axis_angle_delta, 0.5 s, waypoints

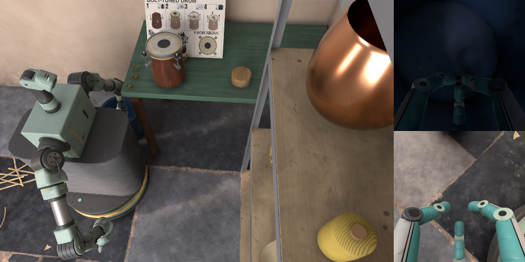R 88 -424 191, -34 -25 -91, -28 95 -15, 36, tips 0 -26 146, 22 13 147, -22 13 147. L 34 445 50, 0 -1 -100, 74 67 0, 12, tips 0 13 145, 13 -7 145, -12 -7 145. Base. Camera 744 -640 1839, -9 52 -85, 99 9 -4

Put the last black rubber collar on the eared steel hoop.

right position: 0.0 0.0 12.7; gripper: 3.6; thumb: 0.0 0.0 0.1; index: 0.1 0.0 0.0; middle: 0.0 0.0 0.0
left position: 0.0 -0.1 12.8; rotation: -0.66 0.65 -0.38 0.2; gripper: 0.0; thumb: 0.0 -0.7 -0.3; index: -1.0 0.5 -0.5; middle: 0.8 0.4 -0.4
base: 0.0 0.0 0.0
